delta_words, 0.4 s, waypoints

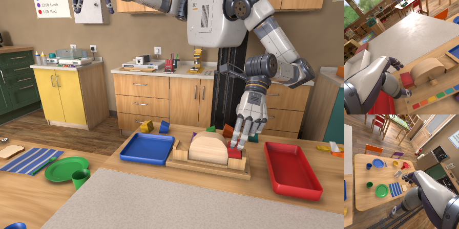R -275 -58 843, 0 100 0, -84 0 -54, 96, tips 15 -12 123, 21 106 124, 4 106 125, -13 107 122, -28 104 102. L 187 294 538, -17 99 2, 28 2 96, 72, tips 15 -4 125, 24 -90 126, 6 -90 125, -10 -41 59, -22 -41 53. Base. Camera 400, 0 38 92, 100 0 0

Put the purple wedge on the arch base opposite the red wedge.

R right 0 L left 44 up 34 away 63 tipnear 1 ccw 6 tipright 4 open 2t500501500i500499500m500498500r500500506l501501505 B500500500
